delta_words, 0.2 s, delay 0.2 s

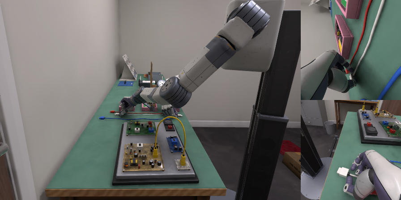R 173 445 1088, 52 85 -11, -21 0 -98, 7, tips 18 31 106, 18 63 108, 6 43 74, -10 40 66, -21 39 60. L -166 429 1084, -70 71 -6, 9 0 -100, 7, tips 14 -31 125, 15 -63 125, 6 -44 74, -10 -40 66, -21 -39 60. Base. Camera 442, 1 30 95, 100 -3 0

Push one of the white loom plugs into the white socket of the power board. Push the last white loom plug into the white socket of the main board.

R down 2 tipaway 0 close 7t499505500i501492501m499500500r500500500l500500500 L left 1 down 2 tipaway 0 close 7t501491500i501508501m500500500r500500500l500500500 B500500500
